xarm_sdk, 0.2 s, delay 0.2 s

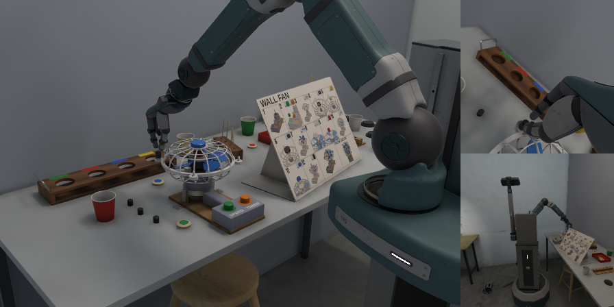R 304 -574 156, 6 2 -100, 29 -96 0, 1, tips 16 35 124, 16 58 126, 6 44 74. Base. Camera 672 505 580, -44 -82 -37, -88 47 2
arm.set_servo_cartesian([303.7, -573.7, 156.2, 179.9, -3.4, 16.9])
arm.set_gripper_position(8)
arm.move_thumb(15.6, 34.9, 124.5)
arm.move_index(16.0, 57.7, 125.8)
arm.move_middle(6.0, 43.7, 74.1)
base.move(0.0, 0.0, 0.0)

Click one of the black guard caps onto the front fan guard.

arm.set_servo_cartesian([305.2, -574.0, 151.0, 179.9, -3.4, 16.9])
arm.set_gripper_position(0)
arm.move_thumb(15.1, 41.7, 124.5)
arm.move_index(17.2, 50.8, 125.8)
arm.move_middle(5.9, 43.7, 74.2)
base.move(0.1, 0.0, 0.0)
